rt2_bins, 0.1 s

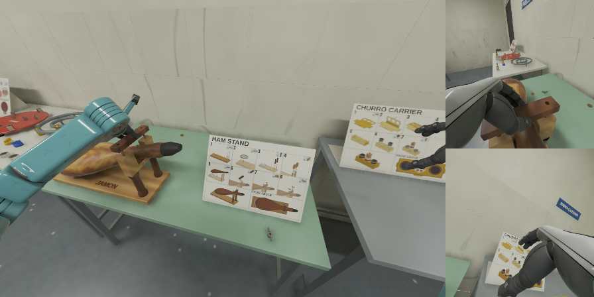R 566 -379 385, 63 11 -77, 74 -37 56, 90, tips 15 -6 124, 21 99 125, 4 99 125. L 540 475 307, 59 1 -81, 1 -100 -1, 26, tips 15 -26 124, 20 -66 126, 4 -67 125. Base. Head 14 37. Camera 153 21 614, 77 19 -61, 24 -97 0

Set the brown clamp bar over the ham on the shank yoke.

0 128 128 128 128 128 128 16 128 128 128 128 128 128 128 128 128 128 128 126 128 128 128 226 128 128 128 128 128 128 128 128 128 128 128 128 128 128
